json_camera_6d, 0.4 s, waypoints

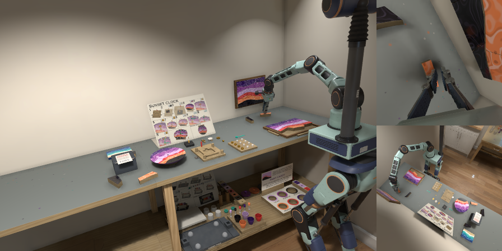R 611 -124 1993, 7 72 70, -10 -69 72, 14. Base. Camera 648, -11 -94 -33
{"arm": {"position": [0.611, -0.124, 1.993], "rotation": [-0.992, 0.121, -0.021, -0.099, -0.688, 0.719], "gripper": 0.014}, "base": [0.000, 0.000, 0.000]}

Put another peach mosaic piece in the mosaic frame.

{"arm": {"position": [0.631, -0.108, 1.950], "rotation": [-0.992, 0.121, -0.021, -0.099, -0.684, 0.723], "gripper": 0.014}, "base": [0.000, 0.000, 0.000]}
